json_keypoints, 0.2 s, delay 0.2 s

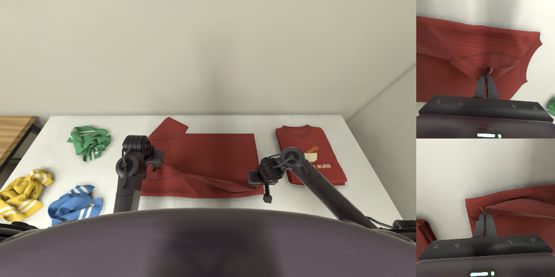R 325 -218 865, 5 0 -100, 0 100 0, 3. L 395 235 928, 10 0 -100, 0 100 0, 4. Base. Head 0 58. Camera 124 -1 1583, 53 0 -85, 0 -100 0
{"right": {"points": [318.8, -218.4, 984.7, 324.5, -230.1, 864.8, 324.6, -206.8, 864.8]}, "left": {"points": [383.8, 234.8, 1047.0, 395.3, 247.0, 927.5, 395.2, 223.0, 927.5]}, "base": [0.0, 0.0, 0.000], "head": [0.000, 1.012]}

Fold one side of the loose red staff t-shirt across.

{"right": {"points": [321.0, -218.9, 984.2, 324.5, -228.8, 864.3, 324.3, -208.8, 864.3]}, "left": {"points": [382.4, 234.4, 1047.4, 393.9, 244.7, 928.0, 393.9, 224.7, 927.9]}, "base": [0.2, 0.0, 0.000], "head": [-0.001, 1.012]}
